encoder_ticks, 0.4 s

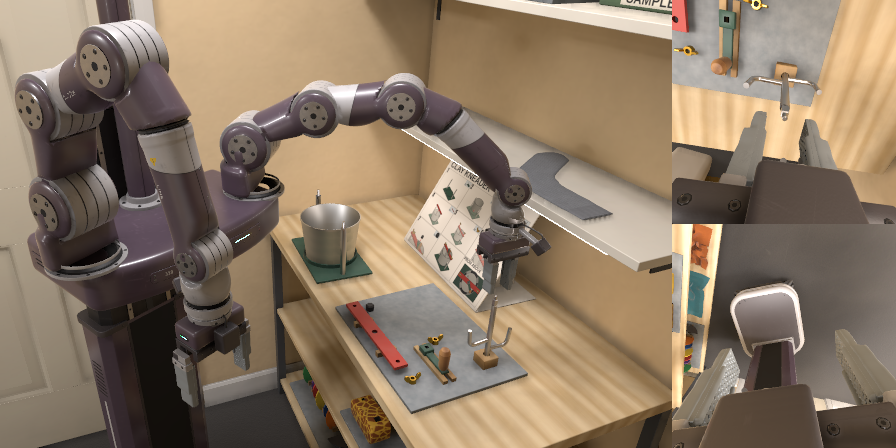R joints -10 6 45 115 0 14 10, 319 -144 259, 0 0 -100, 0 -100 0, 94. L joints 29 62 7 63 0 48 123, 520 447 223, 0 0 -100, 47 88 0, 34. Torso joints 862. Base. Camera 894 -563 882, -56 69 -45, 78 63 1
1938,2113,2559,3358,2048,2210,2158,94,2381,2753,2126,2769,2049,2589,3443,34,862,0,0,2048

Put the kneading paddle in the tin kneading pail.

1938,2113,2559,3357,2048,2211,2158,94,2381,2796,2131,2742,2049,2569,3444,34,862,0,0,2048
